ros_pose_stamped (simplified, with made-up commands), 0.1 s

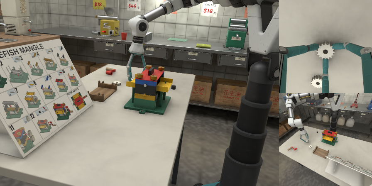R 393 -523 17, 8 0 -100, -13 99 -1, 36, tips 0 -24 199, 21 12 199, -21 12 200. Base. Camera 823 756 413, -33 -88 -34, -94 33 6
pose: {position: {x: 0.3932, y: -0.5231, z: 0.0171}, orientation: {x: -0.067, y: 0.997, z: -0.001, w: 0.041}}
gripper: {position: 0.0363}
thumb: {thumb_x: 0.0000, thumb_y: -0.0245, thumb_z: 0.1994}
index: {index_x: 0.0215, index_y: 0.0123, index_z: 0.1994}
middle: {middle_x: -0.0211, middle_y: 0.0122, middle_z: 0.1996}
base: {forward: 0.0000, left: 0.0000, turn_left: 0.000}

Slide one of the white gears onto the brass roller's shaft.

pose: {position: {x: 0.3908, y: -0.5142, z: 0.0317}, orientation: {x: -0.017, y: 0.998, z: 0.036, w: 0.045}}
gripper: {position: 0.0201}
thumb: {thumb_x: 0.0000, thumb_y: -0.0115, thumb_z: 0.1954}
index: {index_x: 0.0035, index_y: 0.0023, index_z: 0.1934}
middle: {middle_x: -0.0047, middle_y: 0.0025, middle_z: 0.1939}
base: {forward: 0.0001, left: 0.0000, turn_left: 0.000}
